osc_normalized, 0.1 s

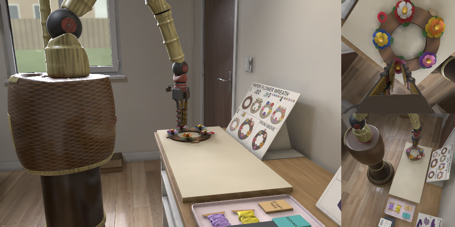R 570 108 73, 0 0 -100, -87 -50 0, 20. Base. Camera -34 -1180 445, 38 90 -22, 92 -39 -2

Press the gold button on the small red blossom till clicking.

[0.004, 0.000, 0.019, 0.000, 0.000, 0.000, 0.70, 0.000, 0.000, 0.000]
